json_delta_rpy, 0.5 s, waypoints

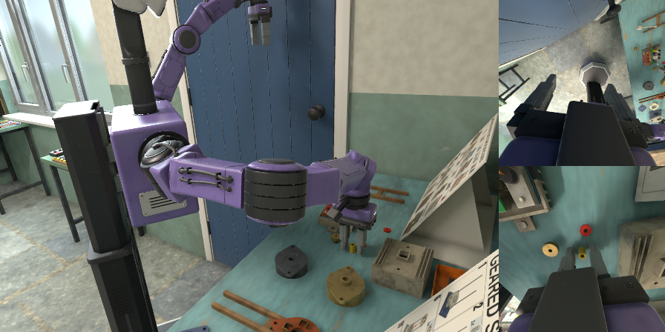R 472 -334 18, 0 0 -100, 57 -82 0, 30. L 509 300 503, 0 0 -100, 0 -100 0, 94. Base. Camera 25 -925 543, 29 88 -37, 94 -34 -8

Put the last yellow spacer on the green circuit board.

{"right": {"position": {"x": -0.1, "y": 0.1, "z": 0.6}, "rotation": {"roll": 0.1, "pitch": 0.0, "yaw": 0.0}, "grip": 0.00}, "left": {"position": {"x": -0.1, "y": 0.2, "z": -0.1}}}
